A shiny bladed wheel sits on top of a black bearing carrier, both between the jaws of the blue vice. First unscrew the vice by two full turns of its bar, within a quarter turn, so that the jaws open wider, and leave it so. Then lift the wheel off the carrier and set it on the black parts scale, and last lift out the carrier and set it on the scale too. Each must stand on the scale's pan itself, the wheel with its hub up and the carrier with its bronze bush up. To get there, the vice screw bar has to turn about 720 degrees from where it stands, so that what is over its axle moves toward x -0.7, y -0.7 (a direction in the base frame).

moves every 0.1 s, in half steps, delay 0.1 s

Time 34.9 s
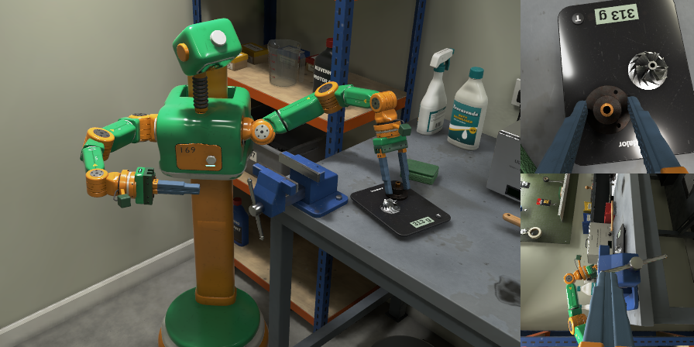C530 R465689553600507503493600503000e393684602 L592711589520590461411500454047e549670651

L485448524500500500533
L483430533
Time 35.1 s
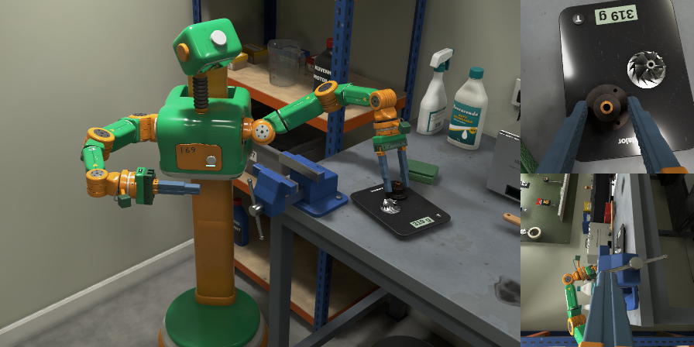C530 R466689553600507503493600503000e393684602 L591709590520590461411500454047e549669652

L479420537
L479420537
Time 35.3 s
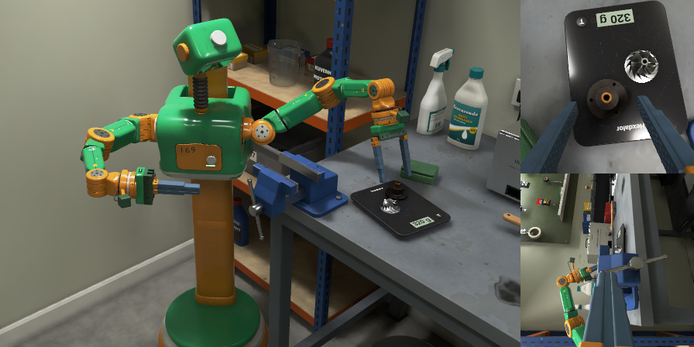C530 R465689553600507503493600503000e393684602 L590702593520590461411500454080e547666653

L483436530
L490466515
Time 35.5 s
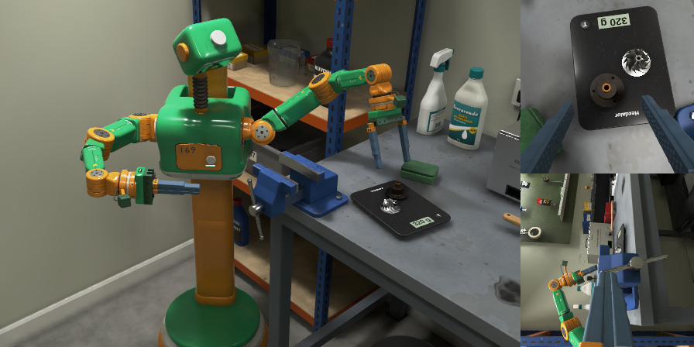C530 R465688553600507503493600503000e393684602 L588693597520590461411500454080e544663653

hold
L499500502
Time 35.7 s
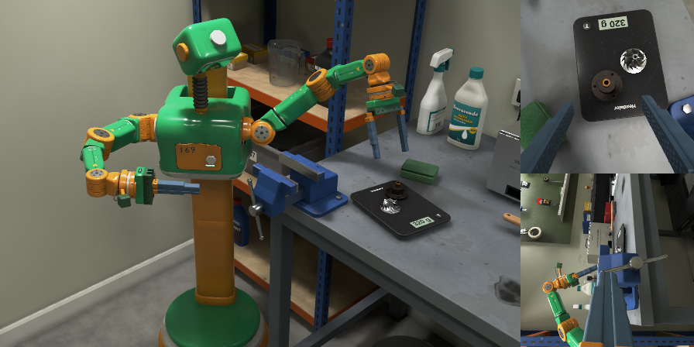C530 R465688553600507503493600503000e393684602 L586689598520590461411500454080e543661652

hold
R497498503500500500540
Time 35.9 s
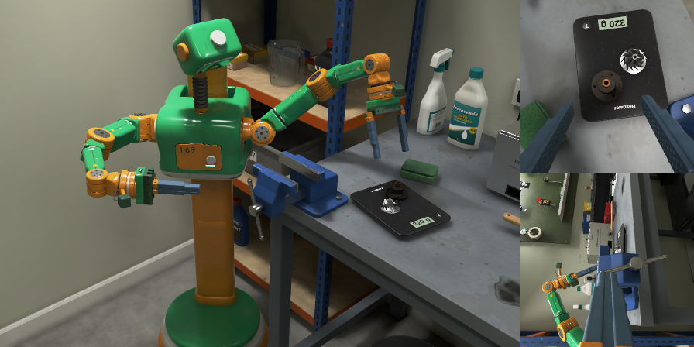C530 R466689553600507503493600503000e393684602 L587689598520590462411500454080e543661652

R497498503500500500540
R497500503500500500540
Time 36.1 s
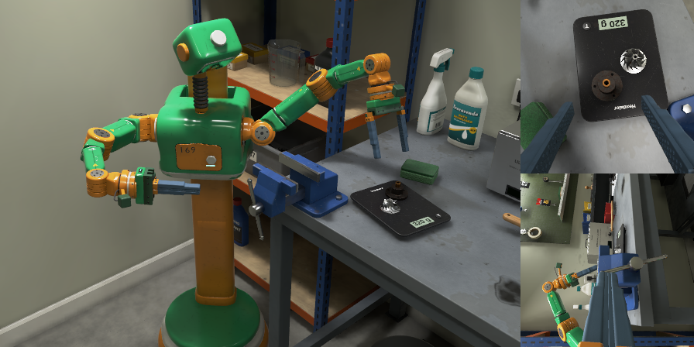C530 R465688553600507503493600503008e393684602 L587689598520590462411500454080e543661652

R499500504500500500540
R499500504500500500532
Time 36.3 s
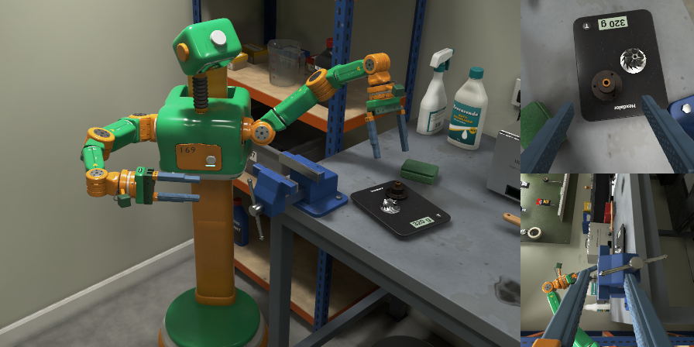C530 R465688553600507503493600503048e393684602 L587689598520590461411500454080e543661652

hold
hold
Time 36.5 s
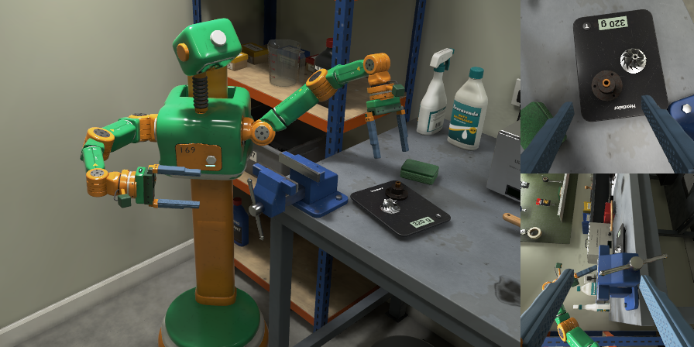C530 R466689553600507503493600503080e393684602 L587689598520590462411500454080e543661652

hold
hold
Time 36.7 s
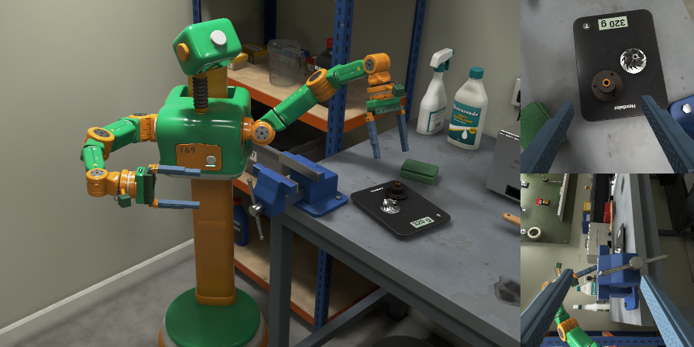C530 R466689553600507503493600503080e393684602 L587689598520590462411500454080e543661652

hold
hold
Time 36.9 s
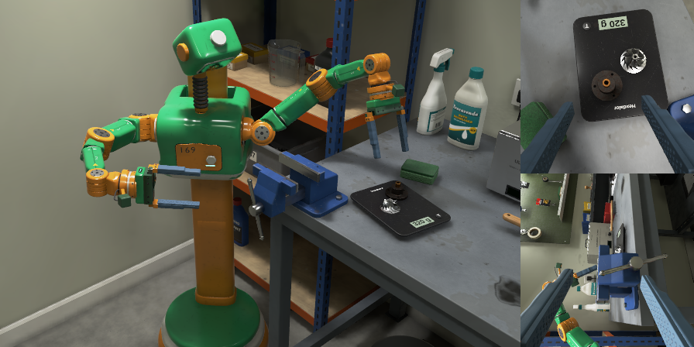C530 R465689553600507503493600503080e393684602 L587689598520590462411500454080e543661652

hold
hold
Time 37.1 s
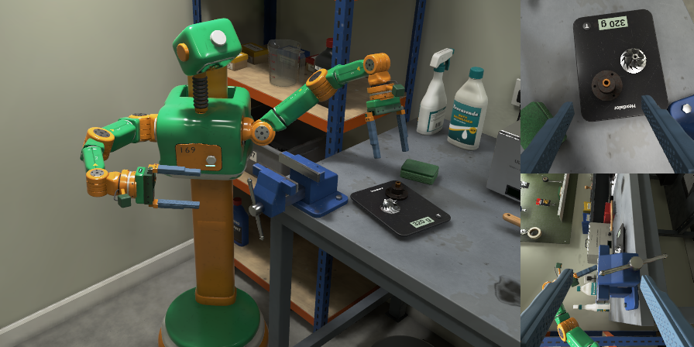C530 R466689553600507503493600503080e393684602 L587689598520590462411500454080e543661652

hold
hold
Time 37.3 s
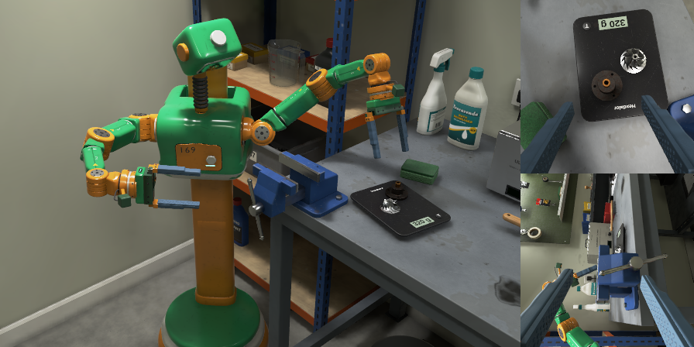C530 R466689553600507503493600503080e393684602 L587689598520590462411500454080e543661652

done
